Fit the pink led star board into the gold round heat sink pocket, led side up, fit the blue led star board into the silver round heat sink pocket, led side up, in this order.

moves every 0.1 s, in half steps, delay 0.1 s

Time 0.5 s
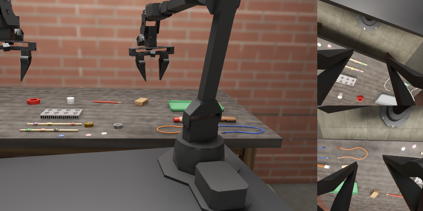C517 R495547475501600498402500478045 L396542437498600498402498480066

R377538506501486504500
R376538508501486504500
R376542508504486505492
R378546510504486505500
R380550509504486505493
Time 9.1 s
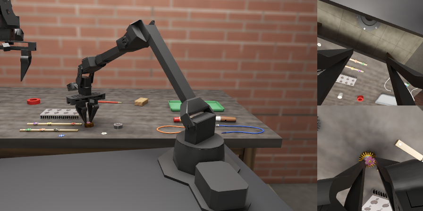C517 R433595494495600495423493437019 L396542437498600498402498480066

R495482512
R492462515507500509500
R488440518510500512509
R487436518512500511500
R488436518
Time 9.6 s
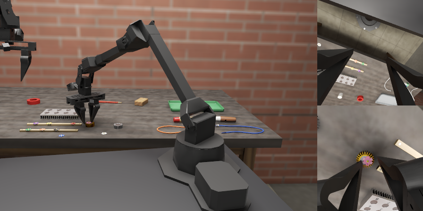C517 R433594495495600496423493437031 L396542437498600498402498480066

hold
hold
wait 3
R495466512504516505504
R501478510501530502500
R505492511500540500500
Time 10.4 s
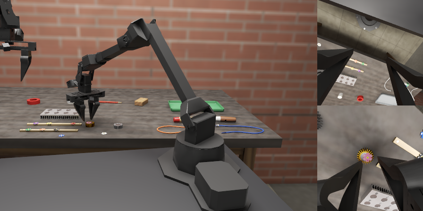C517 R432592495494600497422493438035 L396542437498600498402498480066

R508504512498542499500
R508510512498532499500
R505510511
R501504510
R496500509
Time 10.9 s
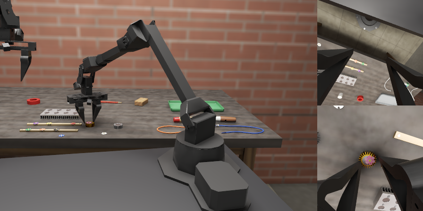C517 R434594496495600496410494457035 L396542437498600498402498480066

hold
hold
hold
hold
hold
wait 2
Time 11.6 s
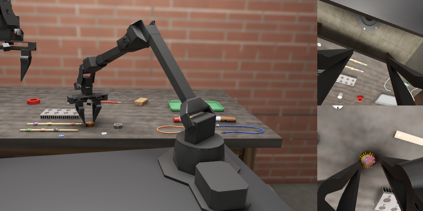C517 R434595496495600496409494458035 L396542437498600498402498480066

R498500509502502501488
hold
hold
hold
R495498505
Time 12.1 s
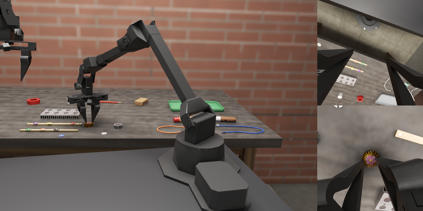C517 R434595496495600496409494458024 L396542437498600498402498480066

R493476510505502505500
R487454514509502510508
R486448516
hold
R489448513
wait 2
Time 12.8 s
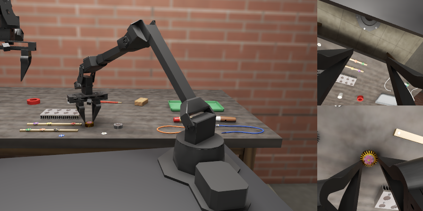C517 R434594496495600497409494458032 L396542437498600498402498480066

hold
hold
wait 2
R492476509509510502500
R495496504509518493500
R494502502507516494500
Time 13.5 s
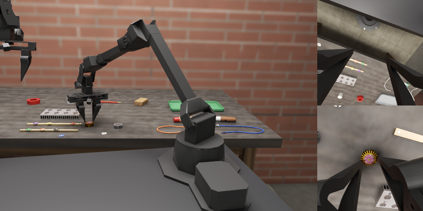C517 R434594497495600498408494461032 L396542437498600498402498480066

R491504496
R489498499
R489500499
hold
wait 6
R489500499502500499492
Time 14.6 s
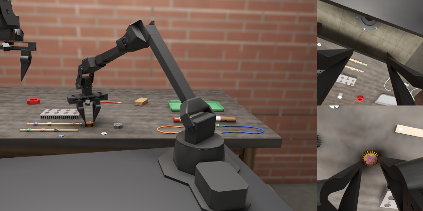C517 R434595497498600499406498466031 L396542437498600498402498480066

hold
R492498500502500501500
R488476503505500505500
R486452508509500510508
R484446509
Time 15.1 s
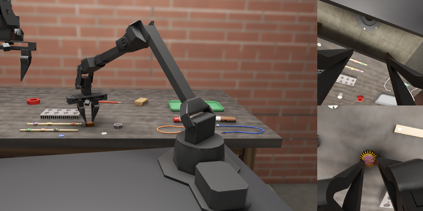C517 R434595497498600500406498466023 L396542437498600498402498480066

hold
hold
R487454506
hold
hold
hold
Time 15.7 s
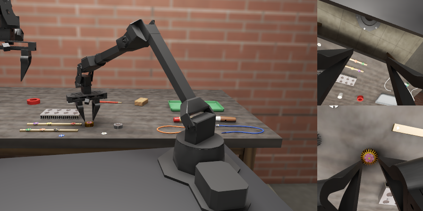C517 R434593497497600501406498466031 L396542437498600498402498480066

R483440490504502505497
R475426472502506501500
R453424438501510502500
R427432413504512505500
R408452395504514507500
R407474391504514507500
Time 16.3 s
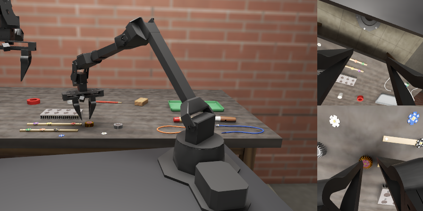C517 R431589490500600498404500472028 L396542437498600498402498480066

R421496406502512506500
R440512430502510506500
R463524457501508504500
R479526477
R488518489
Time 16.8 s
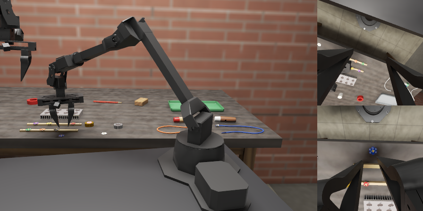C517 R417591472498600499402498480028 L396542437498600498402498480066

R493510496
R493502498
hold
hold
hold
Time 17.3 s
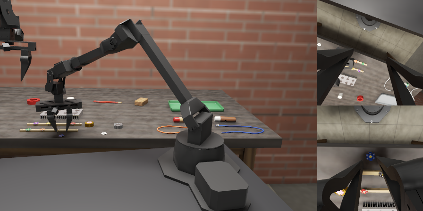C517 R416595471498600499402498481028 L396542437498600498402498480066

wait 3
R491496496499502504500
R488500495
R488504495
R491504496
R491504498
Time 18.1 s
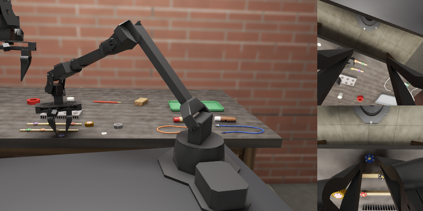C517 R416597470498600498402497481028 L396542437498600498402498480066

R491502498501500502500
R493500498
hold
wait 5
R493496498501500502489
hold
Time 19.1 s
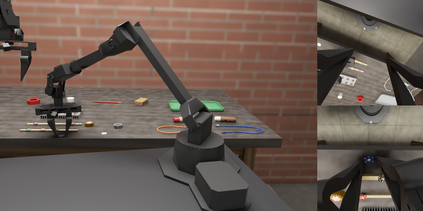C517 R416598470498600498402497482028 L396542437498600498402498480066

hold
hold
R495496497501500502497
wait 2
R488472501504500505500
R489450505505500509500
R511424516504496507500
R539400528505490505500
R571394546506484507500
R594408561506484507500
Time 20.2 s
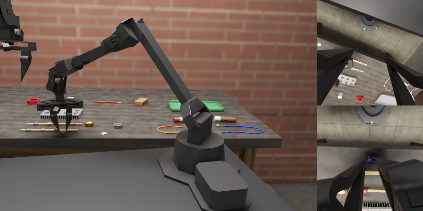C517 R418592471498600498403497477019 L396542437498600498402498480066

R608426567506484507500
R612440566504484507500
R612450564505482509506
R611460562507482509500
R611470562507482509500
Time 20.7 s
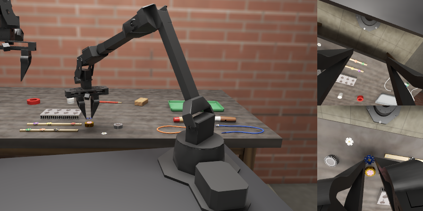C517 R440585483497600498407496464019 L396542437498600498402498480066

R608480559506482507500
R594494552506484507500
R577506545505486505500
R553512533
R531512522
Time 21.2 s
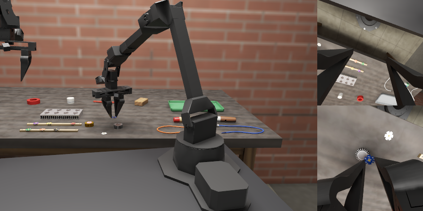C517 R460587492496600498412496453019 L396542437498600498402498480066

R514508513
R505506509
hold
R501500504501500502500
hold
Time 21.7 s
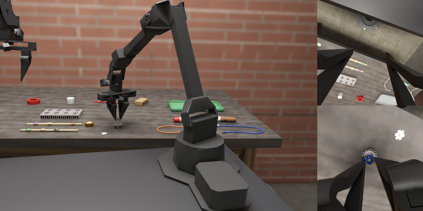C517 R463590494495600499412495452019 L396542437498600498402498480066

hold
hold
R502494506
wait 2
R495500504
R490508503501498502500
R488512503
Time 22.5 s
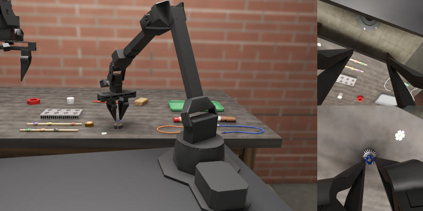C517 R463591494495600499412495452019 L396542437498600498402498480066

R488512503
R489508505
R491506505
hold
R492496502502498501510
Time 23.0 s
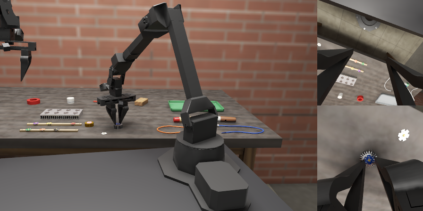C517 R462595494495600498412495452019 L396542437498600498402498480066

R492496502501498502503
R493492504
R490474507505498505500
R487456512510498507500
R487452514511500509510
hold
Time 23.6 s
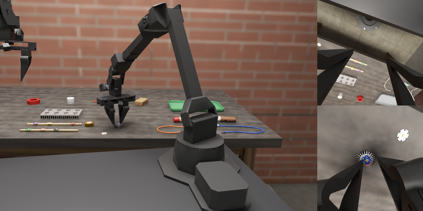C517 R462594494495600498413494452029 L396542437498600498402498480066

R488462510508498506507
R492470509
hold
R492470509
hold
hold
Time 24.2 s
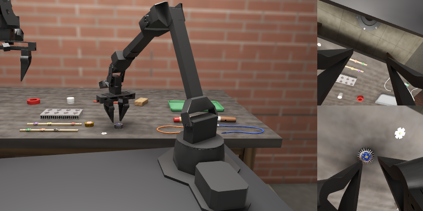C517 R461592494493600499413494452032 L396542437498600498402498480066

R502488508502486501500
R512504505498476501500
R514510506498478499500
R510512507
R505508509
R500504508
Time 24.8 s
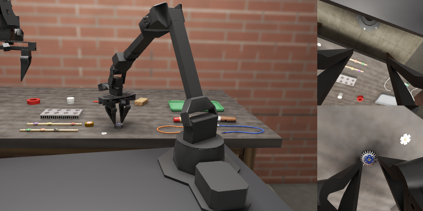C517 R463594494495600497418494443032 L396542437498600498402498480066

hold
hold
hold
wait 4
R498502507502500501493
hold
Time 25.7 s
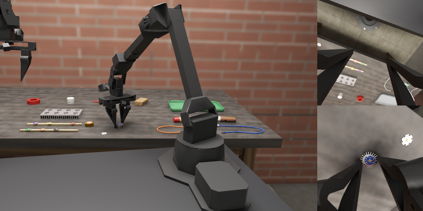C517 R463595494495600497418494442032 L396542437498600498402498480066

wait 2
R496490507503500503500
R493468512508500506500
R490458517510500507507
R490456517
R492458515
